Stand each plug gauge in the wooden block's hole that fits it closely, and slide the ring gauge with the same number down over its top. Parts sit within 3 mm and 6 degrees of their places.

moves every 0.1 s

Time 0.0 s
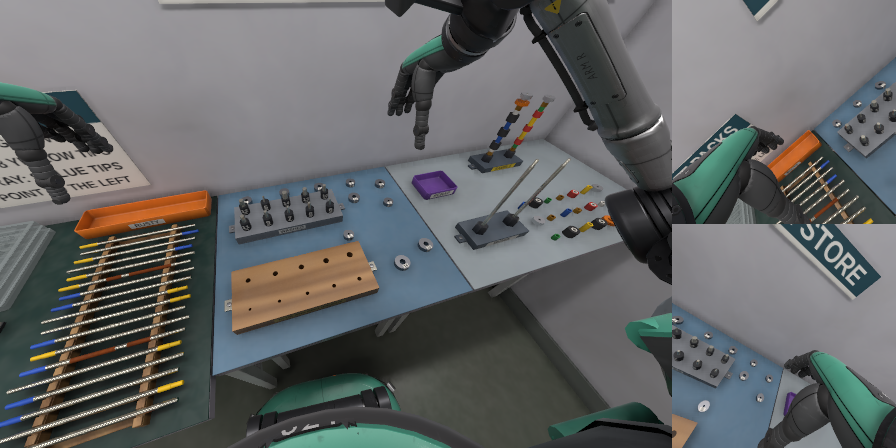C550 R532548346499600500481500598096t515488623i521606624m504606625r487607622l472604602e602547294 L410552318500600500519500402096t515512623i521394624m504394625r487393622l472396602e378549231

hold
R500503500 L500503500e500505501
R500512501e507500499 L500512501e500515504
R500521502499500500500e511504500 L500521501499500500500e500525506
R500525502e509511501 L500525501e499530506
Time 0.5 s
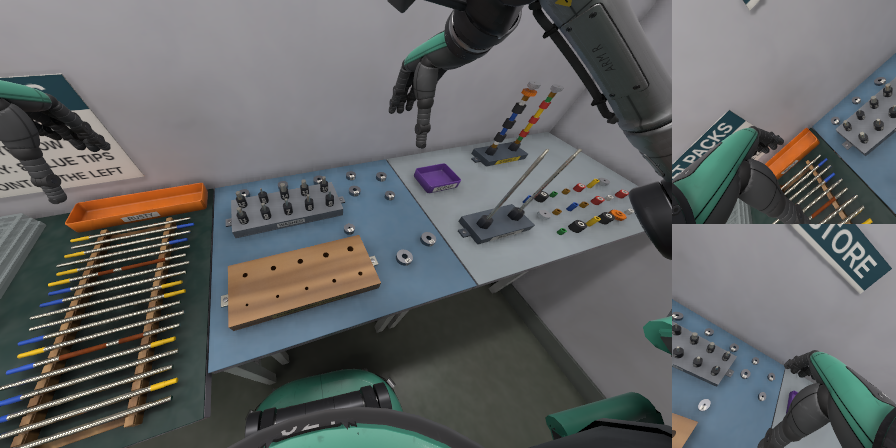C552 R533548344500600499481501598096t515488623i521606624m504606625r487607622l472604602e605542292 L411553316500600500519500402096t515512623i521394624m504394625r487393622l472396602e378549230

R500524501e506517503 L500524501e499529505
R500518499e504517504 L500519500e498526506
R500508497501500500500e503511503 L500509498501500500500e499517505
R501500498e502502501 L500500498
R501496498
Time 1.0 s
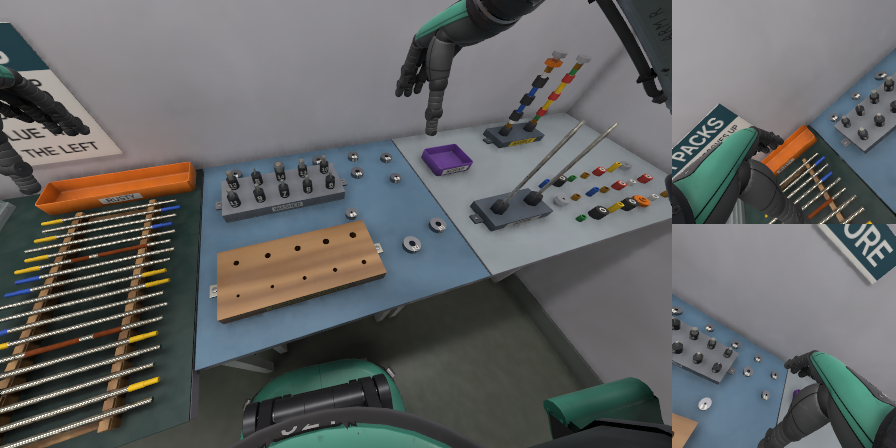C554 R534545340500600500481500598096t515488623i521606624m504606625r487607622l472604602e608539288 L412549311500600501519501402096t515512623i521394624m504394625r487393622l472396602e378550228

L501499498
hold
hold
R499501501
R496502499499500502500
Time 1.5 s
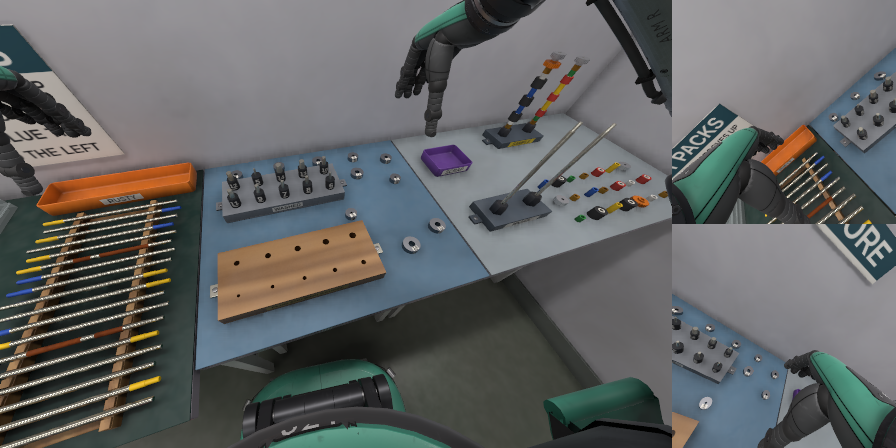C554 R534545340500600499481500598096t515488623i521606624m504606625r487607622l472604602e608538288 L412549311500600500519500402096t515512623i521394624m504394625r487393622l472396602e378550228

R491503498498499505500
R484506496496499509500e499502500
R476508494493499512500e499501501
R469509491490499516500e497502502
R463509488486500520500e496505503
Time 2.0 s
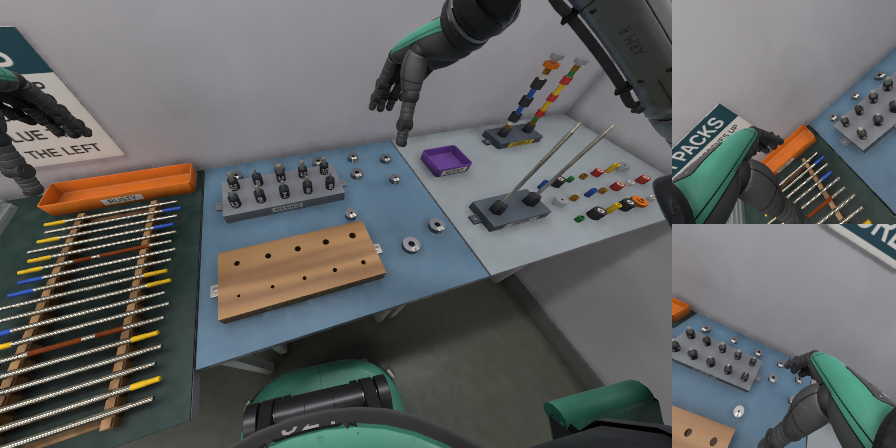C554 R521549336479597487479508597096t515488623i521606624m504606625r487607622l472604602e607540289 L412550312500600500519500402096t515512623i521394624m504394625r487393622l472396602e378550228

R457508485482501524500e495506504
R452506481478502527500e495506504
R450501479474504529500e495507504
R449495478469507531500e494508504
R449488478463510533500e493509504
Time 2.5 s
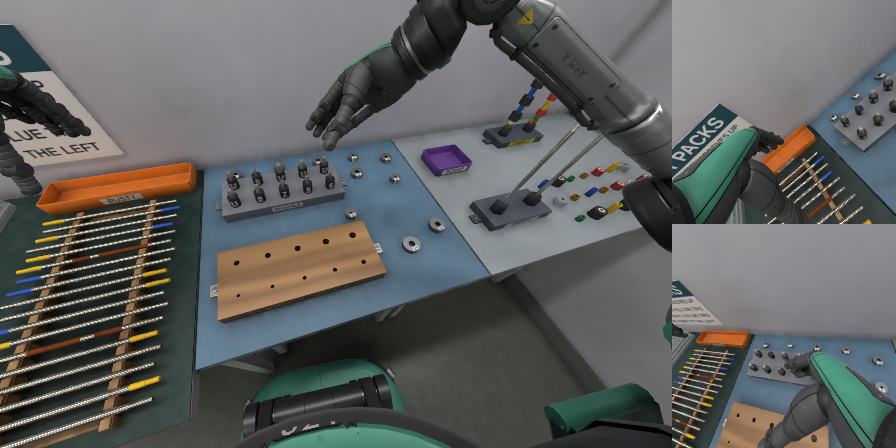C554 R494548324436560452474541587096t515488623i521606624m504606625r487607622l472604602e604543292 L412549311500600500519500402096t515512623i521394624m504394625r487393622l472396602e378550228

R451481482456512534500e493509503
R455476489450514534500e492510504
R460472500444517533500e491511504
R467472512438518531500e491513504
R475474525434519530500e490512503
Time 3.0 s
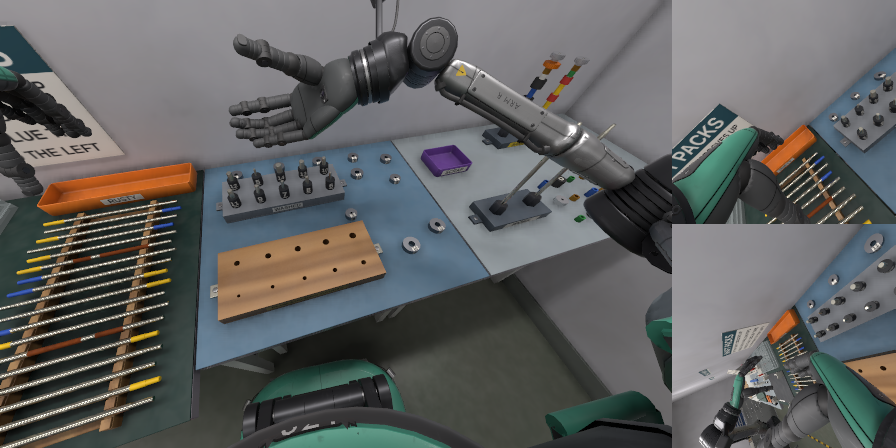C554 R474532322413475457457581540096t515488623i521606624m504606625r487607622l472604602e599548294 L412549311500600500519500402096t515512623i521394624m504394625r487393622l472396602e378550228

R482479534433519529500e491513503
R490480539434518529500e491512502
R497481538437517529500e492511502
R504482534441516528500e493510501
R507490529442515527500e493510501
